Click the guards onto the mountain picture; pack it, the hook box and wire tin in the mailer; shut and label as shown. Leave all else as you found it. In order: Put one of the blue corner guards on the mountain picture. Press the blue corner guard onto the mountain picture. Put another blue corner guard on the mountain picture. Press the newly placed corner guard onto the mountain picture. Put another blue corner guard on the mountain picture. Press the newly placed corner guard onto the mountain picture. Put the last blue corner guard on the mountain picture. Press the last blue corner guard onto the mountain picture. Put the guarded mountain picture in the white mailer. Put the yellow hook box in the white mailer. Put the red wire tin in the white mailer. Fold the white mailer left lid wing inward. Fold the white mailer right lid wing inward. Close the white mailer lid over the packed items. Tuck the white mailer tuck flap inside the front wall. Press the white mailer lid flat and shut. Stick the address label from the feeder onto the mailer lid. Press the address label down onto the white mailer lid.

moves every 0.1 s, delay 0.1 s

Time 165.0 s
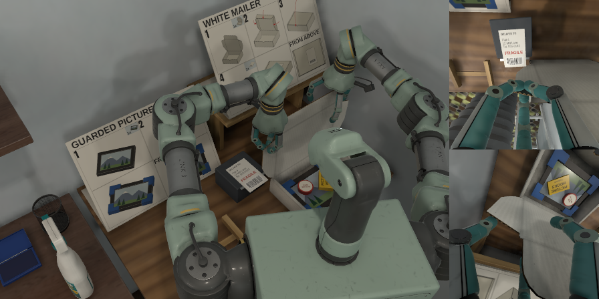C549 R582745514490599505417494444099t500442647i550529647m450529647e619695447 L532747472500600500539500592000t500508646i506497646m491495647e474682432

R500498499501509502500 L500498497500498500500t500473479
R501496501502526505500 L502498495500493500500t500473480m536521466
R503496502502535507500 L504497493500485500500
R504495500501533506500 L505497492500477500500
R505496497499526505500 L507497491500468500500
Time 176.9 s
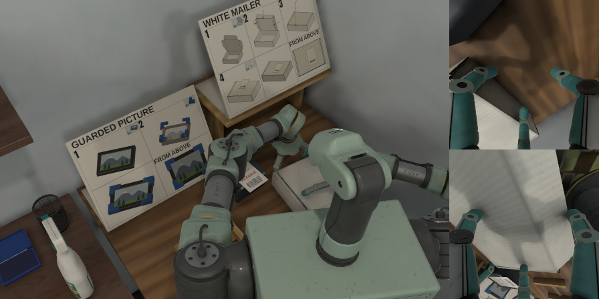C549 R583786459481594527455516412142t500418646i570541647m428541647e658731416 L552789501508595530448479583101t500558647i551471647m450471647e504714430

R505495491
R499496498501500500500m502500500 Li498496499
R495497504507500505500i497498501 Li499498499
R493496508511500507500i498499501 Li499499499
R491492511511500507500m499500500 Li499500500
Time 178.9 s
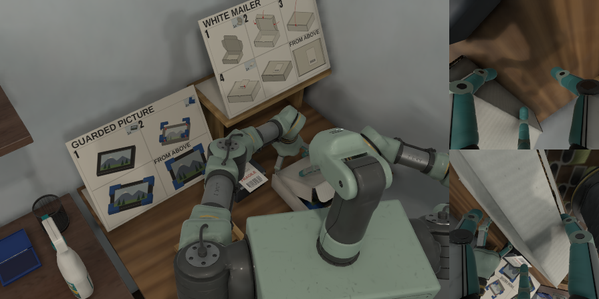C549 R579770464477591533454520413141t500418646i560538650m429541646e657726420 L552789500508595530448478582100t500558647i549468647m450471647e503715430

R513488479494500495500i507502498 Li500499500
R505500491479500486500i509502497
R498508500472500481500i508502497 Li501500500
R495508503477500484500 L499498498500500500500i501501500
R496504501487500491500 L498499499i501501500
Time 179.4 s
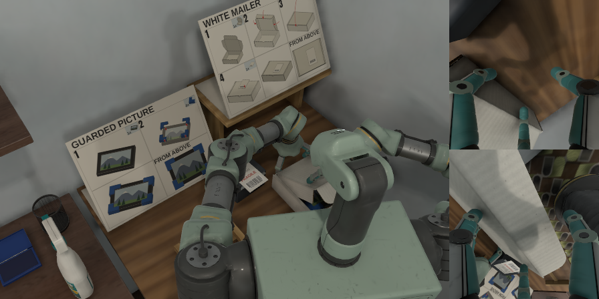C549 R583769458489598516457510410142t500418646i569540647m428541646e657720423 L552789500509595530447478582100t500558647i549468647m450471647e503715430

Li501502500
Rt500501501
Rm501500501 Li500502500
Li500501500
R500496498499500499500t500509500i494496500m508497500 L498498498
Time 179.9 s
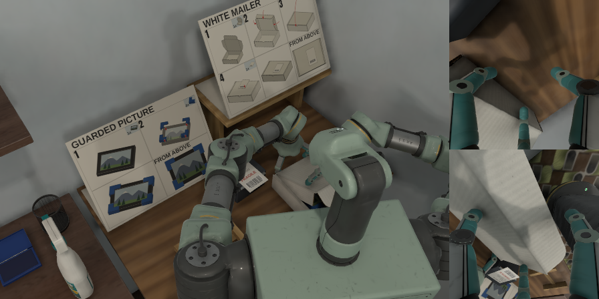C549 R583769458494599509457505410142t500417647i570541647m427541646e652718428 L552790500508595530447479582100t500558647i550471647m450471647e503715430

R501492496t500513500i490494500m512494500
R502487495497500498500i490494500
R502486495495500496500t500509500i491495500m510495500
R500486498491500494500t500507500i497498500m504498500
R497490501487500491500t500505500i497498500m504498500
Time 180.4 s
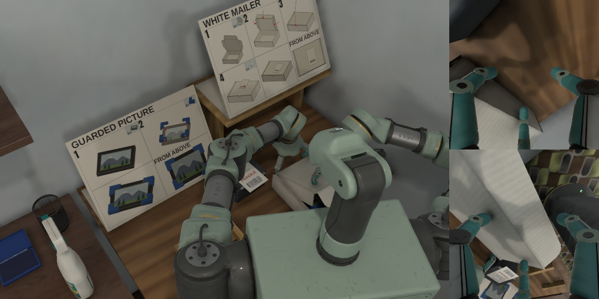C549 R584766457497600505457503410119t500432647i558533647m441534647e652716429 L552790500508595530447479582100t500558647i550471647m450471647e503715430

R494492505486500490500t500502501i495497501m506497501
R492495508486500490500t500512502i476486500m524486500
R491497509489500492500t500501500i499499500m502499500
R492500509493500495500t500507500i492496500m508495500
R493503507497500498500t500495498i511507499m489506499
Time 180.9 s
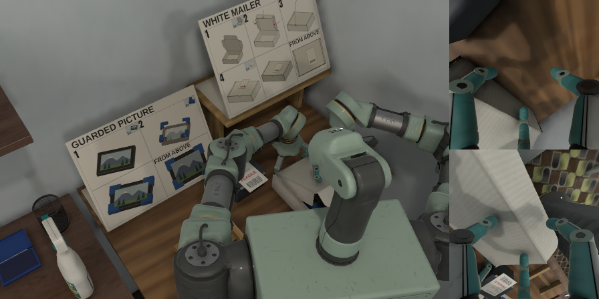C549 R582765459509599488457492410095t500441648i546526648m454527648e642710437 L552790501508595530447479582100t500558647i550471647m450471647e503715430

R495505505502500501500
R496507504506500504500
R497509502511500507500i503502499
R497509502514500509500
R495510504515500510500
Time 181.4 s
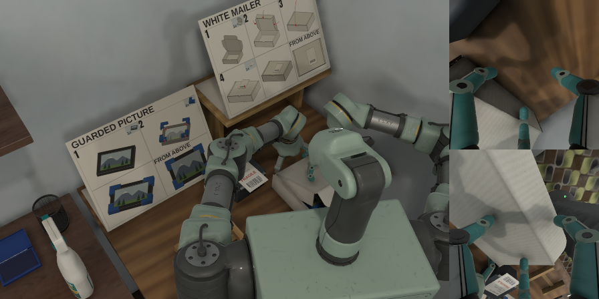C549 R581768462505600493457496410110t500437646i554532647m446531647e640712437 L552790500508595530447479582100t500558647i550471647m450471647e503715430

R493510508514500509500
R490511512510500507500
R487512517
R484512521501500501500i496497501
R485511520498500499500
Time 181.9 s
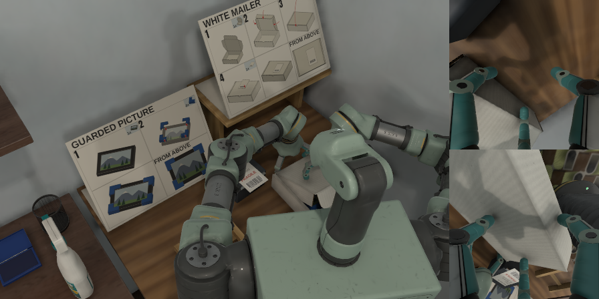C549 R578772466495600506457504410114t500437646i560535645m445531647e644718433 L552789500508595530447478582100t500558647i550471647m450472647e503715430

Ri492495502
R494503507i489493502
Ri487493502 Lm499498500
Ri485492502
Ri484491502 Lm499497500
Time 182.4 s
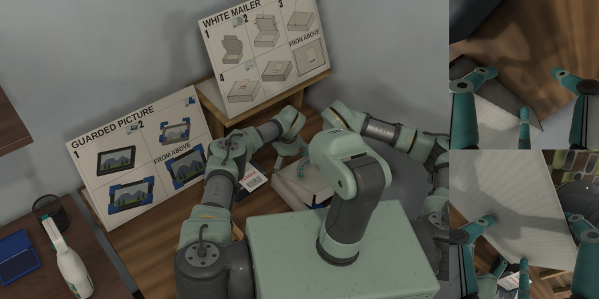C549 R575775470497600503457502410116t500437646i562535645m445531647e639719435 L552789501508595530447479582099t500558647i550472647m450473647e503715430

Ri483491502
R497498501i483490502 Li499498500m499496500
R497497502503500501500i483490502
R496495503506500503500 Lm499496500
R498498502508500505500i484491502 Lm499496500
